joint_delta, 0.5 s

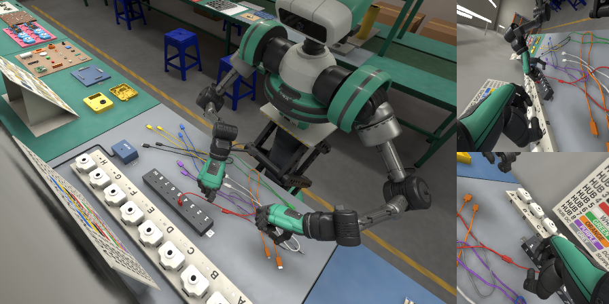R joints 44 17 -55 108 24 -83 33, 460 54 77, -1 0 -100, 88 48 -1, 11, tips 18 29 106, 18 65 107, 6 43 74, -10 40 66, -22 39 60. L joints 7 55 8 112 99 -70 -78, 461 269 154, 46 -18 -87, -5 97 -22, 13, tips 18 -27 106, 18 -67 108, 7 -44 74, -10 -40 66, -21 -39 60. Torso joints 274. Base. Camera 748 404 796, -46 -49 -74, -77 64 6

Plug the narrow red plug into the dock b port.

R488456447436447551531501t500500500i500500500m500500500r500500500l500500500 L599493459376619290134500t500500500i500500500m500500500r500500500l499500500 B500500500
